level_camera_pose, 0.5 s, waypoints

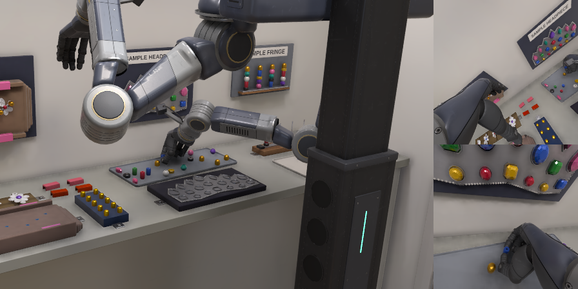R -127 610 1677, -41 91 1, -9 -5 99, 3, tips 17 32 107, 19 57 109, 7 44 74, -10 40 66, -21 39 60. L -285 285 1377, 0 100 0, 57 0 -82, 96, tips 15 12 123, 21 -106 124, 4 -106 125, -13 -107 122, -28 -104 102. Base. Camera 1434, 2 31 95, 100 -6 0
R468653669459591501491495599003t500500500i500500500m500500500r500500500l500500500 L429571594500600500557500418096t500500500i500500500m500500500r500500500l500500500 B500500500

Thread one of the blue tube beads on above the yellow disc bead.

R469648670459591500489495599000t501505497i501496497m500500495r500501495l501500497
